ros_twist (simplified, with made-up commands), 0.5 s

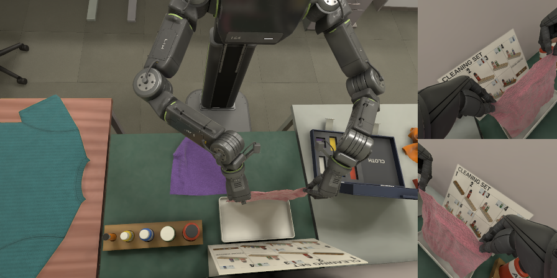R 646 -73 1032, 0 24 -97, 99 15 4, 0, tips 12 34 106, 20 43 106, 5 45 107, -8 36 47, -18 35 42. L 648 134 1036, 0 -24 -97, -98 19 -4, 0, tips 13 -36 105, 22 -41 105, 3 -38 106, -9 -36 47, -18 -35 43. Base. Camera 766 -261 1814, -36 11 -93, 6 99 9

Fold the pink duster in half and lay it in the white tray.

right_twist: {linear: {x: 0.116, y: -0.002, z: -0.083}, angular: {x: 0.01, y: -0.10, z: -0.03}}
right_gripper: {position: 0.000}
right_thumb: {thumb_x: 0.000, thumb_y: 0.000, thumb_z: 0.000}
right_index: {index_x: 0.000, index_y: 0.000, index_z: 0.000}
right_middle: {middle_x: 0.000, middle_y: 0.000, middle_z: 0.000}
right_ring: {ring_x: 0.000, ring_y: 0.000, ring_z: 0.000}
right_little: {little_x: 0.000, little_y: 0.000, little_z: 0.000}
left_twist: {linear: {x: 0.115, y: 0.000, z: -0.082}, angular: {x: 0.00, y: -0.10, z: 0.03}}
left_gripper: {position: 0.000}
left_thumb: {thumb_x: 0.000, thumb_y: 0.000, thumb_z: 0.000}
left_index: {index_x: 0.000, index_y: 0.000, index_z: 0.000}
left_middle: {middle_x: 0.000, middle_y: 0.000, middle_z: 0.000}
left_ring: {ring_x: 0.000, ring_y: 0.000, ring_z: 0.000}
left_little: {little_x: 0.000, little_y: 0.000, little_z: 0.000}
cmd_vel: {linear: {x: 0.000, y: 0.000}, angular: {z: 0.000}}
